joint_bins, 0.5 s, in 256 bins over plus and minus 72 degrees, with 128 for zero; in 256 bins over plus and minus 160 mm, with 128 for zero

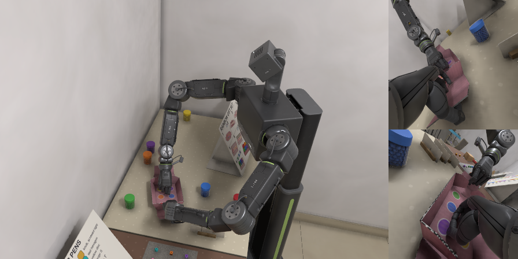R joints 83 28 -138 89 -27 7 98, 440 -80 -4, 0 1 -100, 16 99 1, 0, tips 15 34 87, 16 44 87, 5 36 59, -8 34 53, -18 33 48. L joints 56 39 -91 83 115 -41 -77, 447 81 20, -1 -15 -99, 7 99 -15, 28, tips 13 -11 90, 13 -67 91, 6 -37 62, -8 -34 55, -18 -33 50. Torso joints 778. Base. Camera 697 1204 1335, -22 -78 -59, -97 23 6

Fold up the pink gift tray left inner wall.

128 128 128 128 128 128 128 0 128 128 128 128 128 128 128 128 128 128 128 128 128 128 128 128 123 133 134 129 131 135 88 128 128 128 128 128 128 128 128 128 128 128 128 128 128 128 128 128 128 128
